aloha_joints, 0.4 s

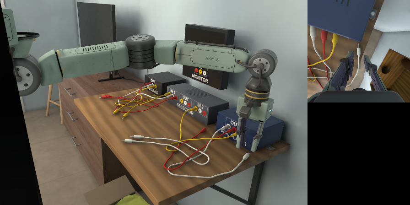R joints 10 98 96 54 -100 -89 -79, 761 -407 60, 0 0 -100, 26 -97 0, 28. Torso joints 618. Base. Camera 148 -783 458, 53 76 -38, 83 -56 2
[0.182, 1.710, 1.683, 0.937, -1.752, -1.562, -1.370, 0.23, 0.618, 0.000, 0.000, 0.000]

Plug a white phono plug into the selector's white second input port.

[0.172, 1.671, 1.716, 0.980, -1.738, -1.506, -1.416, 0.23, 0.618, 0.000, 0.000, 0.000]
